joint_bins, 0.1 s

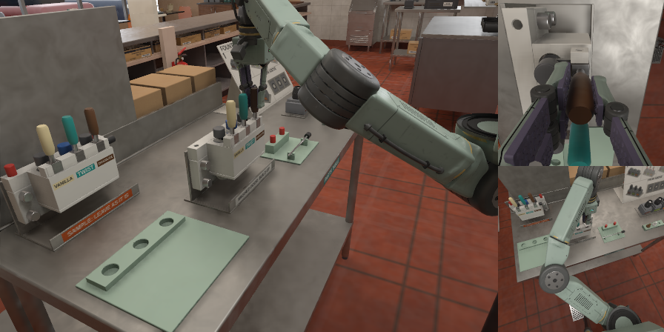R joints -51 121 74 79 61 109 -135, 727 34 214, 0 0 -100, -99 -13 0, 19. Torso joints 617. Base. Camera 236 731 481, 53 -71 -47, -81 -58 -3

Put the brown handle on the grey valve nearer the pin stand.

128 128 128 128 128 128 128 94 128 128 128 128
